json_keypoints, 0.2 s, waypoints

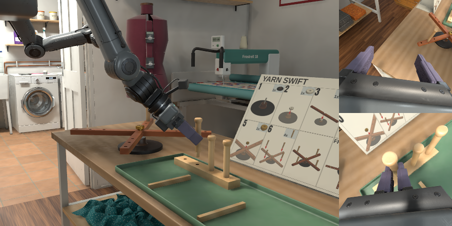R 360 -683 100, 63 -37 -69, -50 -86 0, 15. L 538 83 286, 40 -72 -56, -90 -43 -9, 94. Base. Camera -208 -1422 331, 54 83 -17, 84 -55 0
{"right": {"points": [285.2, -638.8, 182.8, 369.2, -667.6, 100.3, 351.8, -697.6, 100.3]}, "left": {"points": [489.7, 169.9, 353.5, 486.8, 58.6, 281.0, 589.3, 107.3, 291.8]}, "base": [0.0, 0.0, 0.000]}

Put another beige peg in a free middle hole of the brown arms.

{"right": {"points": [297.0, -614.3, 193.8, 377.3, -649.5, 111.3, 367.3, -666.8, 111.3]}, "base": [0.0, 0.3, 0.000]}
